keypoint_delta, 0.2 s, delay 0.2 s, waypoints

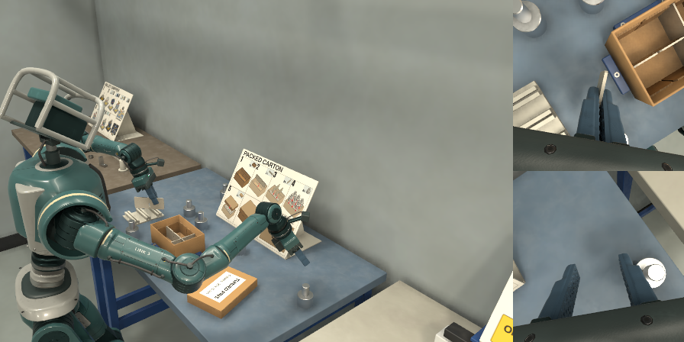R 149 833 1237, 52 84 17, 30 0 -95, 46. L -380 827 1599, 37 93 -2, -8 1 -100, 2. Base. Camera 958, 0 40 92, 100 -1 0

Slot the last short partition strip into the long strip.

R500500500 L556496439503500545486500533 B500500500
